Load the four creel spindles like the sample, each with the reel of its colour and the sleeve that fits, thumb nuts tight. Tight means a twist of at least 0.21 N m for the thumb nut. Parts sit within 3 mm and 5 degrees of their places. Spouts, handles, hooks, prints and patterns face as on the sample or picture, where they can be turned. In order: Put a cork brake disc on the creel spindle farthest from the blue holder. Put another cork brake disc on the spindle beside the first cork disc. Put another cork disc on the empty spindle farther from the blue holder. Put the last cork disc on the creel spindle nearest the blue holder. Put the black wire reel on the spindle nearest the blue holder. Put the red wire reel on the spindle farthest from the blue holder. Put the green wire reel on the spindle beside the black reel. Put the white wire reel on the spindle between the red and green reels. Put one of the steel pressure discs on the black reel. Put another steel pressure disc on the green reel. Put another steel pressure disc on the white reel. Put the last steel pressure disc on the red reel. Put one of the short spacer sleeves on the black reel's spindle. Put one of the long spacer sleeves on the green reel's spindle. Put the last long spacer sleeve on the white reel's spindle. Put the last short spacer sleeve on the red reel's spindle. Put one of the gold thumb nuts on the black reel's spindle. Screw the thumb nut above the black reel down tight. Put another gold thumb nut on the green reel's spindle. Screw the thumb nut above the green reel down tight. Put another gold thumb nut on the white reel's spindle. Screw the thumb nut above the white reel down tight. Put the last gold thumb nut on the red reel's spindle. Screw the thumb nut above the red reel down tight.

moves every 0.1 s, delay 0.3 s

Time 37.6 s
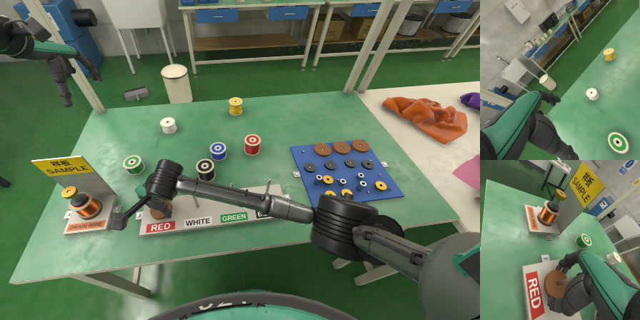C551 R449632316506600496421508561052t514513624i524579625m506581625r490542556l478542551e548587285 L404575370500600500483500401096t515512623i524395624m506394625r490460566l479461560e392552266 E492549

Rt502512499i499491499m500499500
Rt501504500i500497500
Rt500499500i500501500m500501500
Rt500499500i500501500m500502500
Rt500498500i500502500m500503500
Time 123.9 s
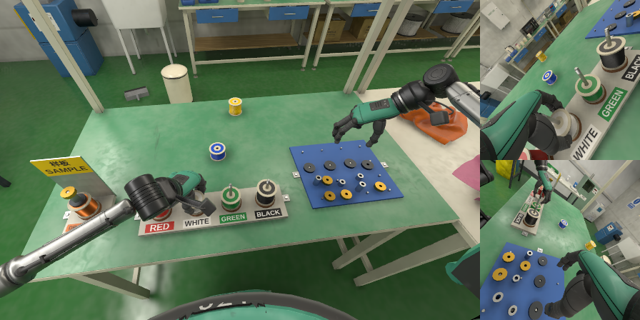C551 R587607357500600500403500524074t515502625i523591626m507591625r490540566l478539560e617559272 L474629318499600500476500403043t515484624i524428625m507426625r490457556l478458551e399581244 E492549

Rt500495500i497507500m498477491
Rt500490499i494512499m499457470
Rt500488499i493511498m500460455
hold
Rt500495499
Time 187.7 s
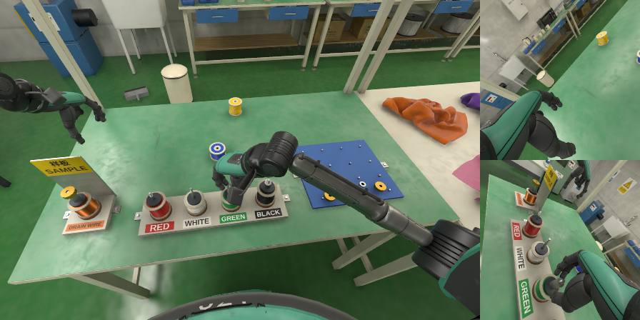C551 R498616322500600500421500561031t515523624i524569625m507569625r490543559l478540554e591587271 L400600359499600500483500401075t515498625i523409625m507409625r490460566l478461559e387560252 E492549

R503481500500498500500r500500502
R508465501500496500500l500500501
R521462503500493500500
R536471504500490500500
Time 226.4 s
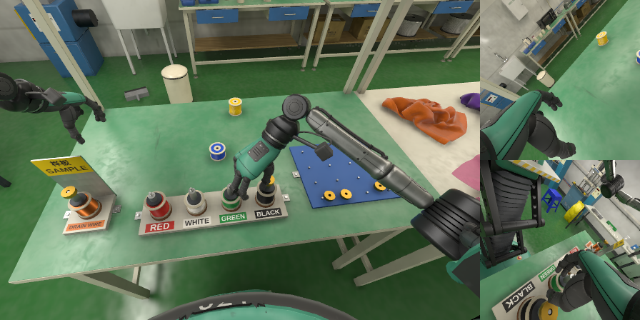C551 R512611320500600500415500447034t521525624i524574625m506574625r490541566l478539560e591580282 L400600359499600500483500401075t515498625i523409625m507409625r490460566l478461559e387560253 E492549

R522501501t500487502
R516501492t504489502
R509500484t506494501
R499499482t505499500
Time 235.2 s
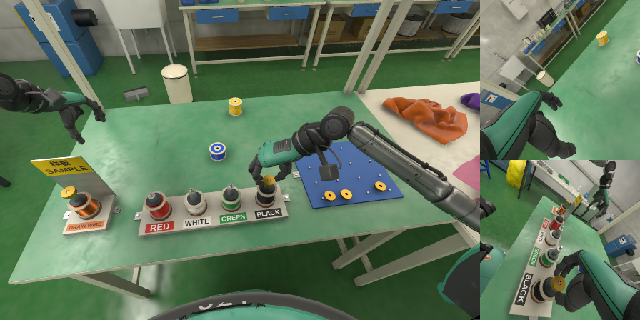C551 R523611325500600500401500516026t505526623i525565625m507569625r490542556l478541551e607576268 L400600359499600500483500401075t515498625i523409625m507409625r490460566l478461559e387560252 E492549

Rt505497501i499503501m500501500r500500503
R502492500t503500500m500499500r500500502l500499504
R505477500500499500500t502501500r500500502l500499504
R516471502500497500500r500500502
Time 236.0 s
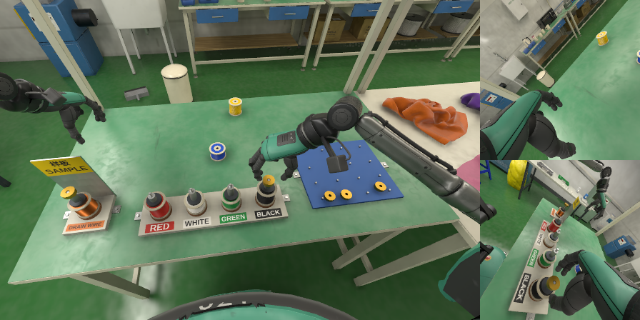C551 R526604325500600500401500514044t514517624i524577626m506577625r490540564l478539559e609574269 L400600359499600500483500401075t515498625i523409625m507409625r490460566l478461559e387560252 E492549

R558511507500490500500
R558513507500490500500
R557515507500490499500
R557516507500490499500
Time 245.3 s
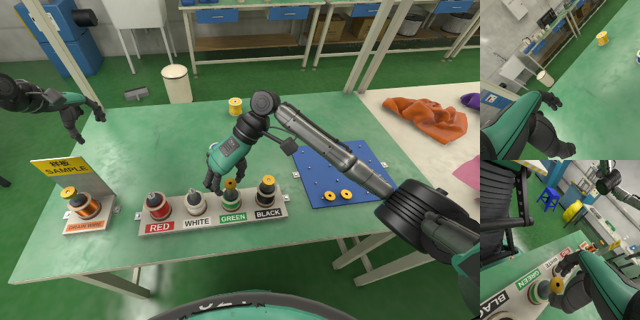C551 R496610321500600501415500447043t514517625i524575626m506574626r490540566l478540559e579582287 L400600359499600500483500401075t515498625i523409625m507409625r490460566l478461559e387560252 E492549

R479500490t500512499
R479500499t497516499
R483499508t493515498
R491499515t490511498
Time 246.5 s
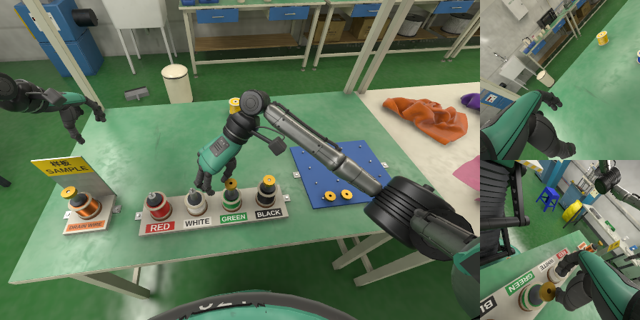C551 R493611323500600501415500447031t506528622i524575626m506574626r490540566l479539560e577581288 L400600359500600500483500401075t515498625i523409625m507409625r490460566l478461559e388560252 E492549

R490500482t508500500
R484500486t506504499
R480500492t502508499
R481499499t498512499
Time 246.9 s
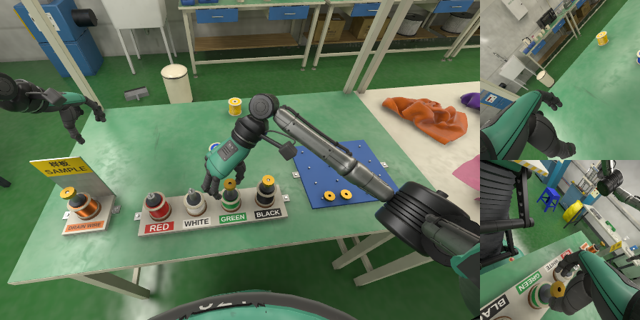C551 R496611319500600501415500447048t513512625i524575626m506574626r490540566l479539560e579582286 L399600359499600500483500401075t515498625i523409625m507409625r490460566l478461559e387560252 E492549

R484499507t495512499
R491499513t493511499
R500499518t491506500
R510501519t489500500
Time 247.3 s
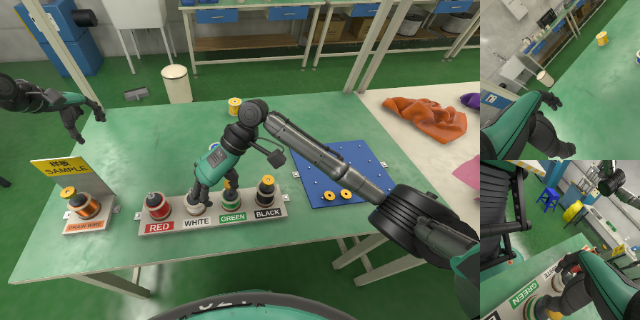C551 R490611315500600500415500447048t526512624i524575626m506574626r490540566l479539560e575583287 L399600359499600500483500401075t515498625i523409625m507409625r490460566l478461559e387560252 E492549

R517501517t487495501
R521502511t489488502
R522502503t494481504
R518502494t501479504
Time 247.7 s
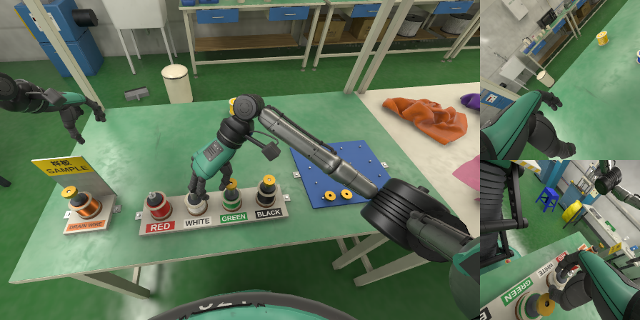C551 R489611320500600500415500447026t520533622i524575626m506574626r490540566l479539560e574582289 L400600359500600500483500401075t515498625i523409625m507409625r490460566l478461559e388560253 E492549

R510501487t506484503
R499500483t509492501
R490500483t507497501
R484500487t507502500
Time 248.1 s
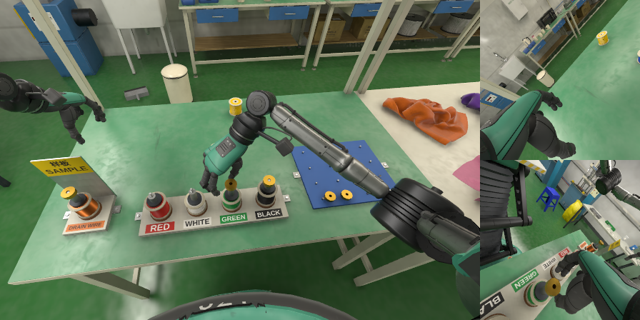C551 R496611321500600500415500447040t505519624i524575626m506574626r490540566l479539560e578582287 L400600359500600500483500401075t515498625i523409625m507409625r490460566l478461559e387560252 E492549

R481500492t504508500
R481499499t501515500
R484499506t496519499
R490499514t493518499
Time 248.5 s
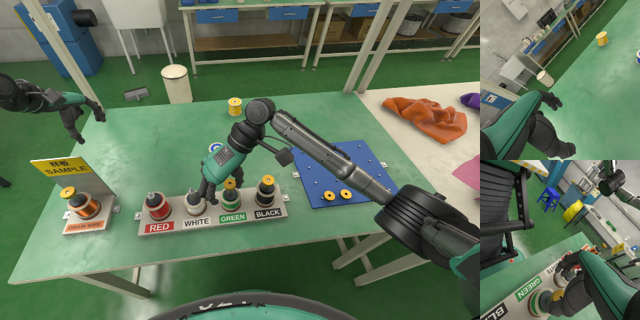C551 R493611316500600501415501447056t516503625i524575626m506574626r490540566l479539560e578583286 L399600359499600500483500401075t515498625i523409625m507409625r490460566l478461559e387560252 E492549

R497500519t490517499
R507500521t486508499
R516501517500499500500t486499500
R520501511t486492501
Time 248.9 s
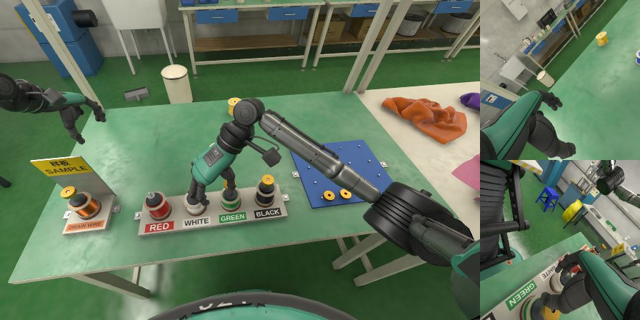C551 R488611317500600500415500448041t530519624i524575626m506574626r490540566l479539560e573583288 L399599359499600500483500401075t515498625i523409625m507409625r490460566l478461559e387560253 E492549

R521502503t491485503
R518502499t497479504
R512502497t502480504
Rt507486502
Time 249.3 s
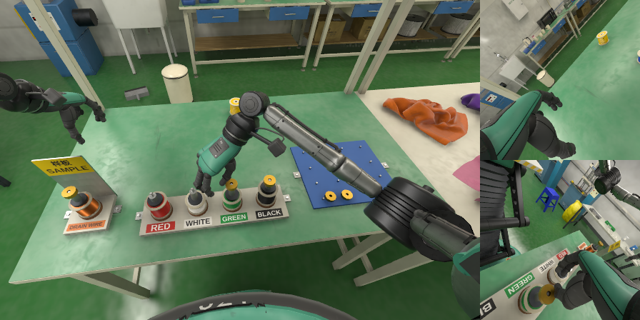C551 R492611322500600500415500447021t510538620i524575626m506574626r490540566l479539560e576581289 L400600359500600500483500401075t515498625i523409625m507409625r490460566l478461559e388560252 E492549

Rt509495501
Rt508502501
Rt506505501
Rt503505500
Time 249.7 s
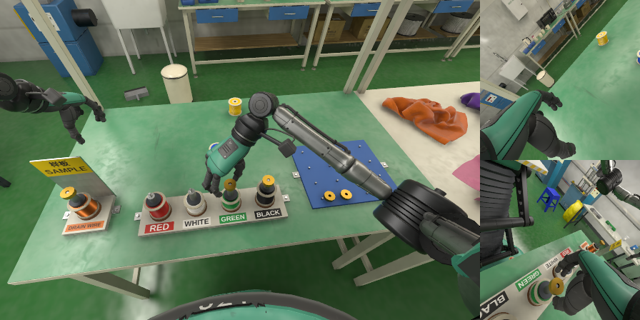C551 R496611321500600500415500447043t506516624i524575626m506574626r490540566l479539560e578582287 L399600359499600500483500401075t515498625i523409625m507409625r490460566l478461559e387560252 E492549

R500499496
R501499489t501504499
R497500484
R491500482
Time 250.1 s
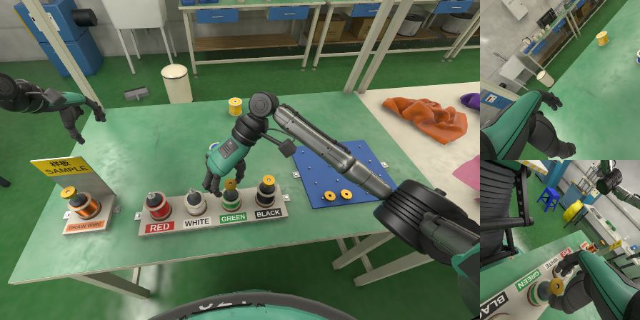C551 R496611321500600500415500447043t514517625i524575626m506574626r490540566l479539560e578582287 L400600359499600500483500401075t515498625i523409625m507409625r490460566l478461559e387560252 E492549

R483499485t502508500
R479499491t501512499
R479499500t497513499
R483500509t494510499
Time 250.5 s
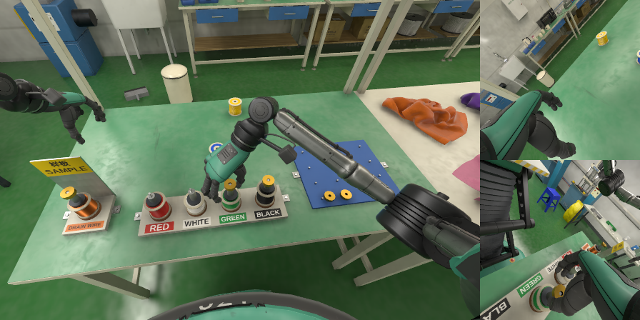C551 R495611317500600500415500447048t516512625i524575626m506574626r490540566l479539560e579583286 L399600359499600500483500401075t515498625i523409625m507409625r490460566l478461559e387560252 E492549

R491500516t492506499
R501500519t494500500
R510500517t496497500
R517500514t498494501
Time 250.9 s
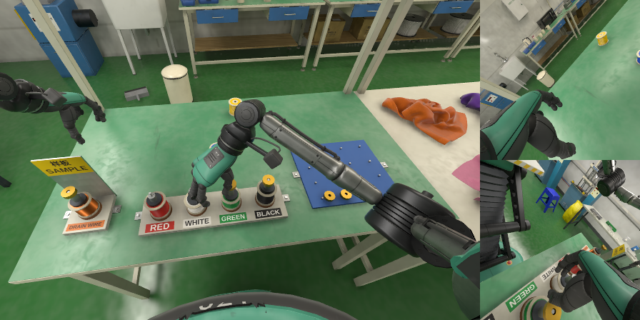C551 R488611316500600500415500447034t519525624i524575626m506574626r490540566l479539560e574583287 L400600359499600500483500401075t515498625i523409625m507409625r490460566l478461559e387560253 E492549

R521501508t500490502
R521501500t503487502
R517501491t506488502
R509500484t508492501
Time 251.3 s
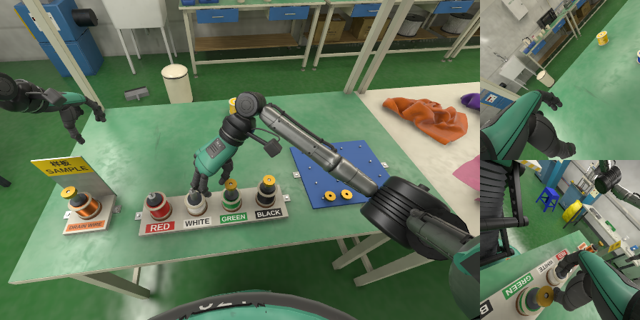C551 R491611322500600500415500447029t511531622i524575626m506574626r490540566l479539560e574582289 L400600359500600500483500401075t515498625i523409625m507409625r490460566l478461559e387560252 E492549

R499499480t507497500
R490500481
R484500486t503504500
R480500493t500507500
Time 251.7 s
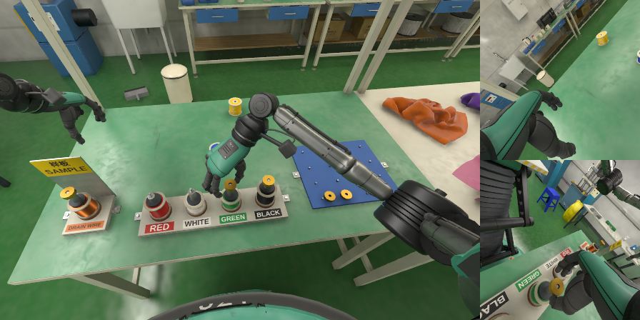C551 R496611320500600500415500447044t513515625i524575626m506574626r490540566l479539560e579582286 L399600359499600500483500401075t515498625i523409625m507409625r490460566l478461559e387560252 E492549

R481499501t497509500
R484499509t494510499
R491500516t492507499
R500500521t490502500
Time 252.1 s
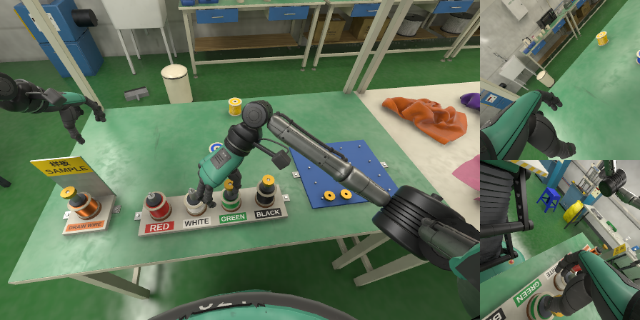C551 R492612314500600500415500447048t522512625i524575626m506574626r490540566l479539560e577584286 L399600359499600500483500401075t515498625i523409625m507409625r490460566l478461559e387560252 E492549

R510501520t490497500
R518501517t491492501
R522502510t495488502
R522501501t500485502
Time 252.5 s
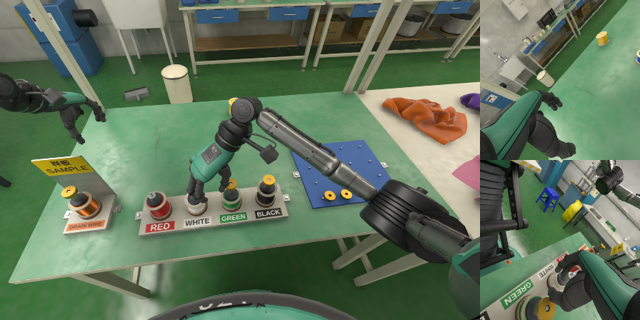C551 R488611319500600500415500447031t519528623i524575626m506574626r490540566l479539560e573582289 L400600359500600500483500401075t515498625i523409625m507409625r490460566l478461559e387560253 E492549

R517501492t504488502
R509500485t506493501
R499500482t505498501
R490500483t504503500
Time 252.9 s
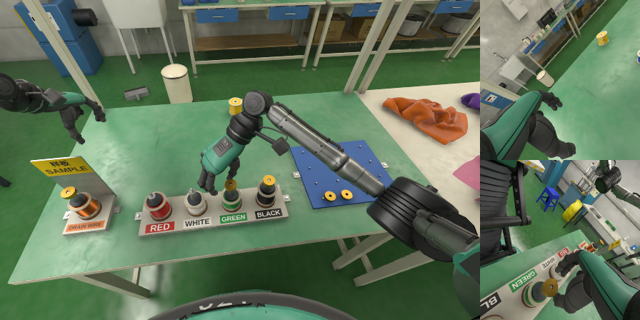C551 R494611322500600500415500447039t507520624i524575626m506574626r490540566l479539560e576581288 L400600359500600500483500401075t515498625i523409625m507409625r490460566l478461559e387560252 E492549

R484500487t503506500
R480500492t502511499
R479499500t498514499
R482499508t494514499
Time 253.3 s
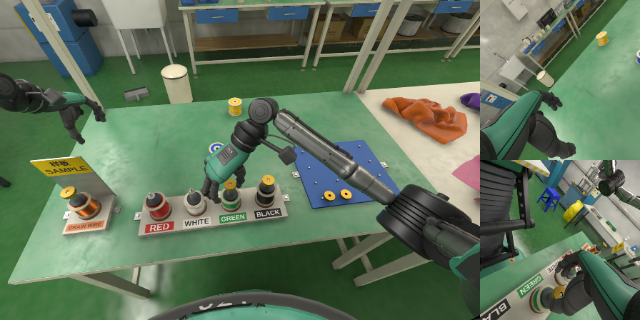C551 R495612317500600500415500447050t514509625i524575626m506574626r490540566l479539560e579583286 L399600359499600500483500401075t515498625i523409625m507409625r490460566l478461559e387560252 E492549

R490499516t491512499
R500500521t490505499
R510501520t492499499
R517501516t494494500
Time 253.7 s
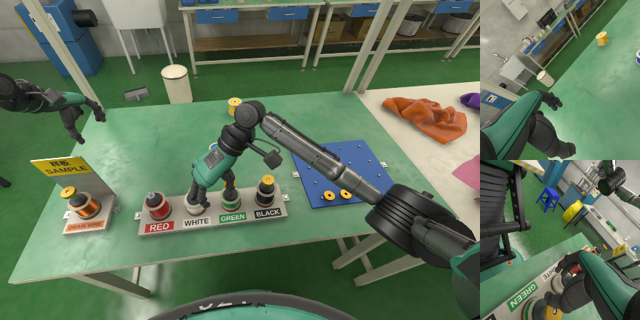C551 R488612315500600500415500447039t522521624i524575626m506574626r490540566l479539560e574583287 L399600359499600500483500401075t515498625i523409625m507409625r490460566l478461559e387560253 E492549

R521501509t497490501
R521501501t501486503
R520500498t504484503
R519500501t508481504
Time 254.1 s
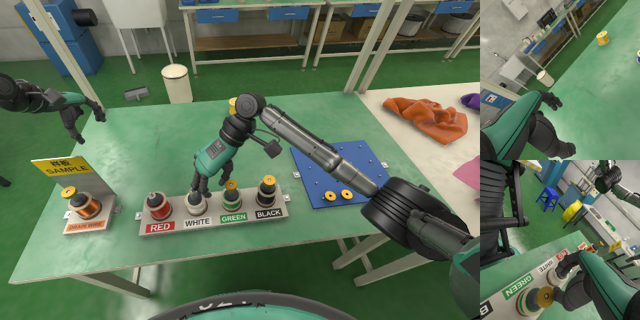C551 R491611322500600500415500447027t510532621i524575626m506574626r490540566l479539560e575581289 L400600359500600500483500401075t515498625i523409625m507409625r490460566l478461559e388560252 E492549

R516500502t511481503 L502498499500500500500
Rt509494501 L502498499
Rt504502500
Rt502506500
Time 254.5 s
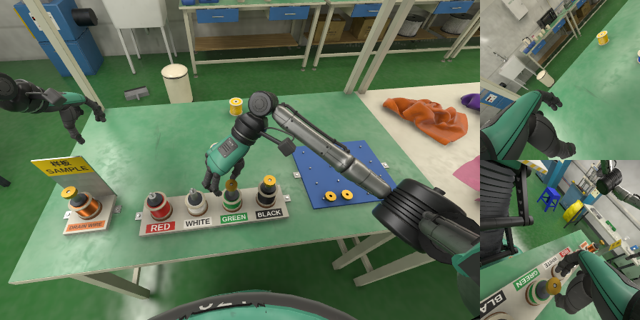C551 R497611322500600500415500447040t508519624i524575626m506574626r490540566l479539560e579581287 L400600359500600500483500401075t515498625i523409625m507409625r490460566l478461559e388560252 E492549

hold
Rt499503500
hold
Rt499505500i500493500m500494500
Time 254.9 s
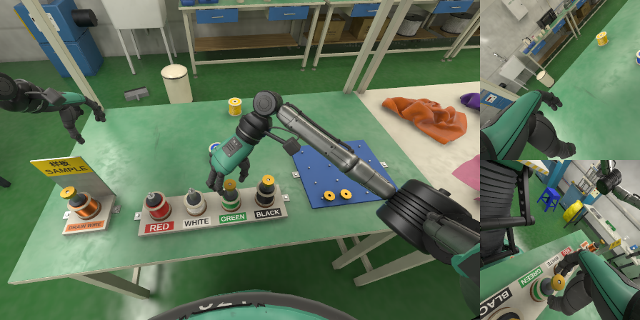C551 R498611323500600500415500447042t516517624i524575626m506574626r490540566l479539560e580581287 L400600359500600500483500401075t515498625i523409625m507409625r490460566l478461559e387560252 E492549

Rt500510500i500487500m500488500
Rt500512500i500487500m500488500
Rt500511500i499493500m500494500
Rt501509497i498494497m500496497r500500499l500500499
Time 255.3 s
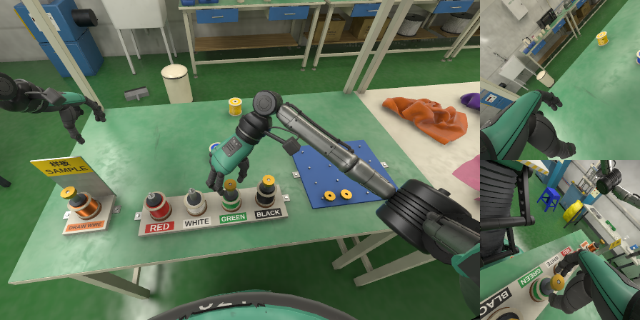C551 R498611323500600500415500447036t515521624i524571626m506572626r490540566l479539560e579581287 L400600359500600500483500401075t515498625i523409625m507409625r490460566l478461559e387560252 E492549

Rt502525491i497487495m500489494r500500497l500500498
Rt504538482i497479491m499481490l501500497
Rr500500497
R500499500500506500500t504538482i496476491m499479490r500500497l501501497 L500500500
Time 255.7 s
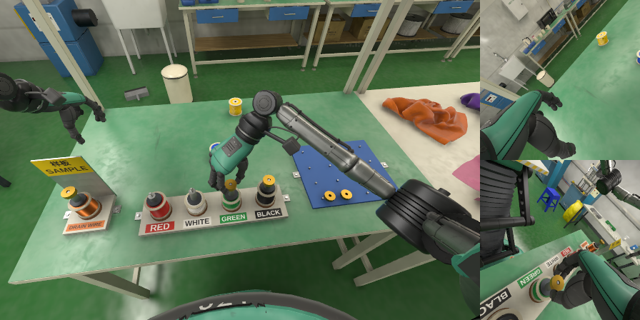C551 R498611323500600500415500447025t515526625i524566626m506566626r490540566l479539560e579581287 L400600359500600500483500401075t515498625i523409625m507409625r490460566l478461559e387560252 E492549

R500499500500516500500r500500497
R500499500500525500500m500479491r500500497l500500498
R500499501500528500500t506538482r500500497l500500498
R500499502501529500500
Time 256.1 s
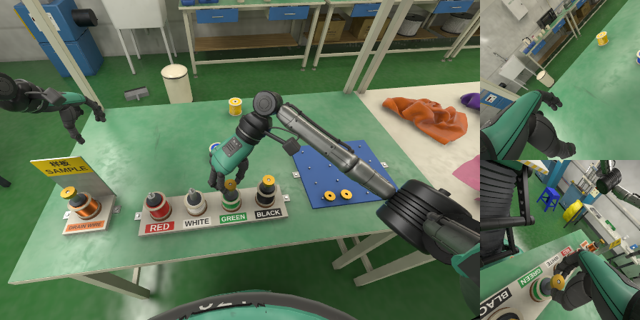C551 R498611323500600500414500449022t515528624i525565626m505566625r490540562l479539557e580581287 L400600359500600500483500401075t515498625i523409625m507409625r490460566l478461559e387560252 E492549

R500499502501529500500t512538482i497479492m498478490r500501497l500501498
R500499502501530500500
R500499503500530500500t515539482l500501498
R500499503500530500500
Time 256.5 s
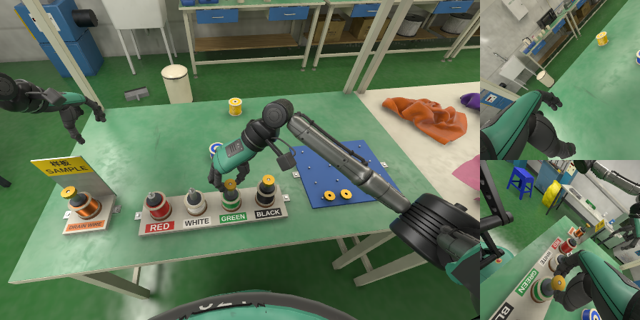C551 R498611322500600500401500486022t508528623i524563625m508567626r490540559l479540554e587585279 L400600359500600500483500401075t515498625i523409625m507409625r490460566l478461559e387560253 E492549

R500499503500530500500t516539482r499501499l500501499
R500499503501524500500
Rt517538482
R501499503501505499500t519538482r500502499
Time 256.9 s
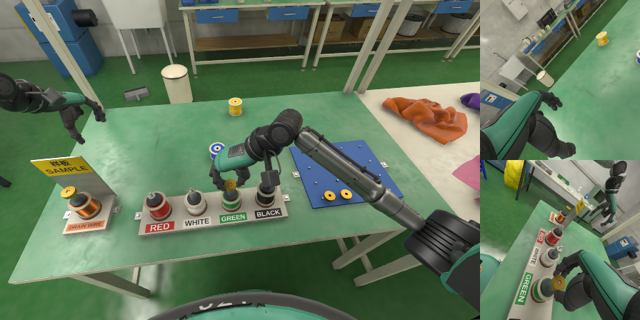C551 R498611322500600499402500521021t508529623i525563625m506567626r490541557l479541552e589587275 L400600359500600500483500401075t515498625i523409625m507409625r490460566l478461559e387560252 E492549

hold
hold
R501499503500493500500t516529490i496485495m499483493
R501499502500484500500t506510498i498495499m500494498r500499500
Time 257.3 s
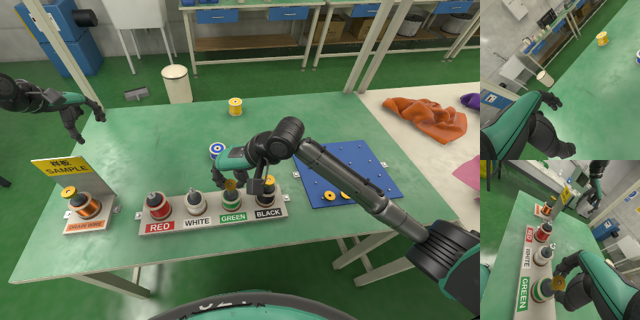C551 R498611322500600500408500540021t507529623i525562625m506567626r490542556l478541551e589588272 L400600359500600500483500401075t515498625i523409625m507409625r490460566l478461559e387560253 E492549

R501499502500478500500t499500500i500501500m500501500
R500499502501477500500t498499499
R500499501501477500500t498499499i500501499m500502500
R500499501500479500500t499499499i500501499m500503500
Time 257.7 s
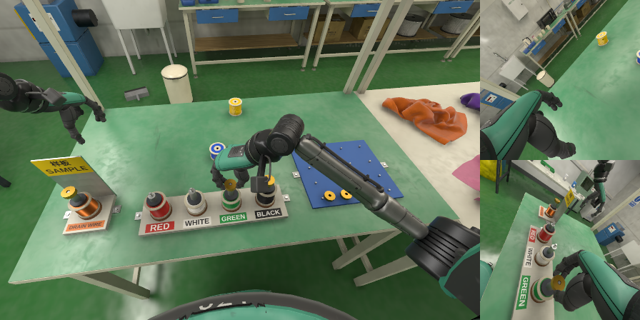C551 R498611322500600500405500530022t509528624i526563626m506567626r490543556l478541551e589587274 L400600359500600500483500401075t515498625i523409625m507409625r490460566l478461559e387560253 E492549

R500500500500486500500t501495500i499505500m500506500r500500501l500499501
R500500500t504492501i499509500m500507500r500499502l501498503
Rt505494501i498509500m500504500r500498506l501498505
Rt505498501i499504500m500501500r500499504l500500504
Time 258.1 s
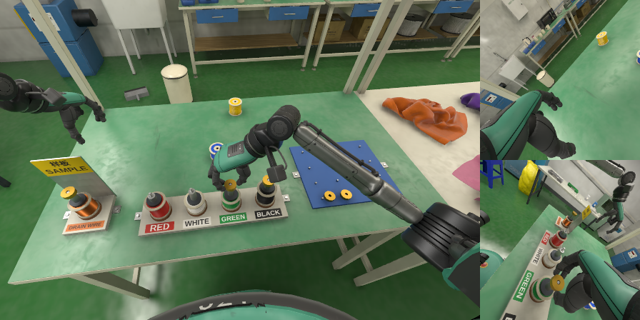C551 R498611323500600500400500500027t507525623i526566625m506569626r490542556l478541551e588584278 L400600359500600500483500401075t515498625i523409625m507409625r490460566l478461559e387560252 E492549

Rl500500503
Rt503507500i499493500m500494499r500500505l500500504
Rt502513500i499488500m500488499
Ri500488500m500487500
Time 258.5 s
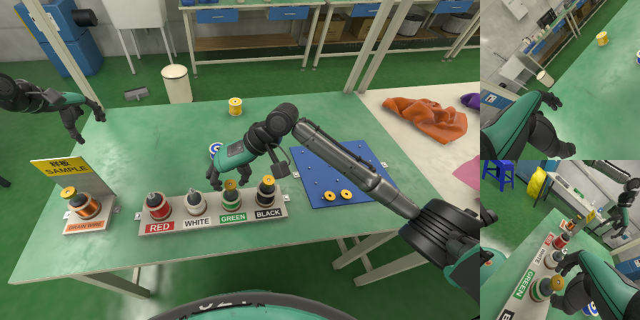C551 R498611323500600500400500495041t512519624i524575625m506575626r490541561l479539555e587584279 L400600359500600500483500401075t515498625i523409625m507409625r490460566l478461559e387560252 E492549

Rt501503500i500498500m500499500
Rt502517494i499494497m500495496r500500499l501500499
Rt504533486i497487494m500488492r500500497l501500497
Rt505539482i497482493m499483492
